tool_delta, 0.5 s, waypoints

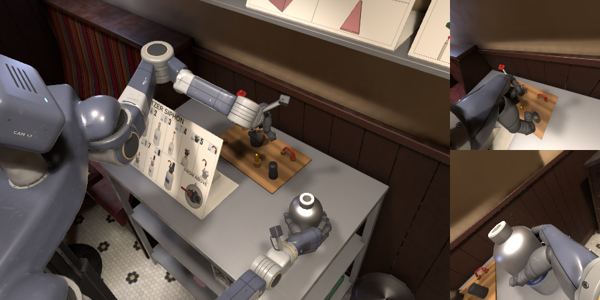R 139 928 611, 10 30 95, 99 -1 -10, 90, tips 15 -10 123, 22 95 125, 5 95 126, -12 95 122, -27 91 108. L 63 782 839, 35 93 5, 6 3 -100, 29, tips 16 -17 107, 16 -77 107, 6 -44 74, -10 -40 66, -22 -39 60. Base. Camera 1902, -8 71 70, 99 11 0

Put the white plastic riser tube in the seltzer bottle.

R491499502500499501485t495545502i499478500m500479498r500492501l500497501 L453320497513507464500t500500500i500500500m500500499r500500500l501500499 B500500500
